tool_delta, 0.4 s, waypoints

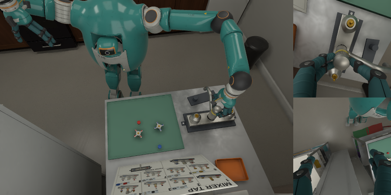R -484 488 572, 0 100 0, 99 0 -13, 126, tips 0 -75 146, 12 74 147, -12 74 147. L 339 738 362, -1 100 1, -36 -1 93, 30, tips 0 24 145, 12 -24 146, -12 -23 146. Base. Camera 877, -1 86 50, 100 1 0

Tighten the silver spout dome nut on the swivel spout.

R500500500 L500499500500500513485t500474489i500522492m500520493 B500500500
